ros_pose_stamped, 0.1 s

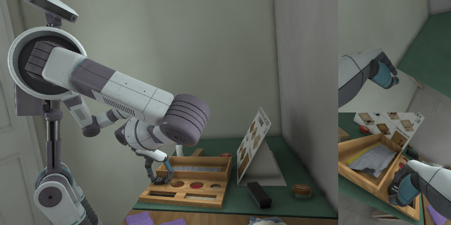R 348 -125 39, 0 0 -100, 77 -64 0, 47, tips 21 24 153, 30 90 154, 6 93 154. L 610 392 181, 0 0 -100, -95 -31 0, 0, tips 22 -44 153, 25 -72 155, 8 -54 93. Base. Camera 72 -1059 475, 36 92 -15, 92 -38 -13
right_pose: {position: {x: 0.3479, y: -0.1251, z: 0.0394}, orientation: {x: -0.905, y: -0.424, z: -0.002, w: 0.000}}
right_gripper: {position: 0.0466}
right_thumb: {thumb_x: 0.0212, thumb_y: 0.0244, thumb_z: 0.1530}
right_index: {index_x: 0.0304, index_y: 0.0898, index_z: 0.1543}
right_middle: {middle_x: 0.0060, middle_y: 0.0928, middle_z: 0.1541}
left_pose: {position: {x: 0.6096, y: 0.3924, z: 0.1812}, orientation: {x: 0.811, y: -0.586, z: -0.002, w: 0.001}}
left_gripper: {position: 0.0000}
left_thumb: {thumb_x: 0.0216, thumb_y: -0.0440, thumb_z: 0.1530}
left_index: {index_x: 0.0247, index_y: -0.0721, index_z: 0.1554}
left_middle: {middle_x: 0.0084, middle_y: -0.0541, middle_z: 0.0931}
base: {forward: 0.0000, left: 0.0000, turn_left: 0.000}

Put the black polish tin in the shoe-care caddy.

right_pose: {position: {x: 0.3481, y: -0.1250, z: 0.0391}, orientation: {x: -0.906, y: -0.424, z: -0.003, w: 0.000}}
right_gripper: {position: 0.0327}
right_thumb: {thumb_x: 0.0210, thumb_y: 0.0264, thumb_z: 0.1530}
right_index: {index_x: 0.0304, index_y: 0.0888, index_z: 0.1543}
right_middle: {middle_x: 0.0052, middle_y: 0.0919, middle_z: 0.1542}
left_pose: {position: {x: 0.6094, y: 0.3923, z: 0.1812}, orientation: {x: 0.811, y: -0.586, z: -0.002, w: 0.001}}
left_thumb: {thumb_x: 0.0217, thumb_y: -0.0436, thumb_z: 0.1537}
left_index: {index_x: 0.0247, index_y: -0.0723, index_z: 0.1554}
left_middle: {middle_x: 0.0084, middle_y: -0.0542, middle_z: 0.0932}
base: {forward: -0.0001, left: -0.0001, turn_left: 0.000}
